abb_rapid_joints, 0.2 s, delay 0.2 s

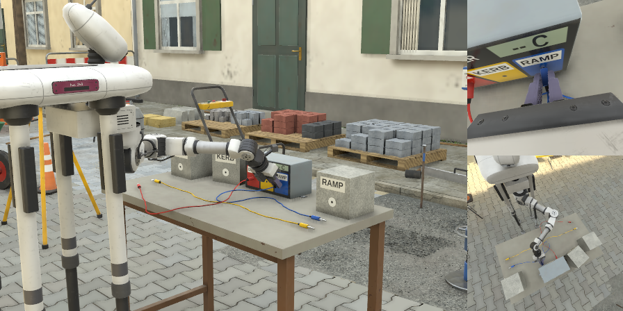R joints -42 85 91 103 135 70 -68, 890 -82 859, 70 -1 -72, -1 -100 0, 13. Torso joints 575. Base. Camera -764 -1611 1440, 67 72 -20, 73 -68 -1
MoveAbsJ [-42.5,84.8,91.3,103.1,135.5,69.8,-67.6], vmax, fine, tool0;
g_MoveTo 12.5;
Set_torso [575.3];
Set_base [0.0,0.0,0.0];

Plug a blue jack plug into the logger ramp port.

MoveAbsJ [-41.5,84.6,91.2,100.7,135.7,68.6,-66.8], vmax, fine, tool0;
g_MoveTo 0.1;
Set_base [-0.1,0.0,0.0];
